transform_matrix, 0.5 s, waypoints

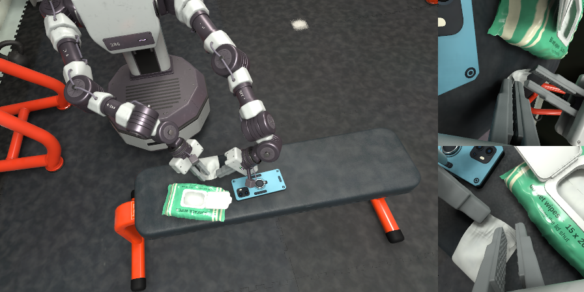R 649 203 404, 38 44 -81, 75 -66 0, 14. L 644 240 402, -5 -76 -65, -15 -63 76, 2. Camera 1094 235 1301, -53 3 -85, 16 98 -7
right matrix: 0.540 0.749 0.385 0.649 0.606 -0.663 0.440 0.203 0.585 -0.005 -0.811 0.404; gripper: 0.014
left matrix: 0.987 -0.154 -0.054 0.644 -0.140 -0.633 -0.762 0.240 0.083 0.759 -0.646 0.402; gripper: 0.002

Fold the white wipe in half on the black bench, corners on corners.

right matrix: 0.539 0.749 0.385 0.642 0.607 -0.662 0.440 0.204 0.584 -0.004 -0.812 0.418
left matrix: 0.987 -0.155 -0.053 0.644 -0.140 -0.633 -0.762 0.240 0.084 0.759 -0.646 0.402; gripper: 0.001
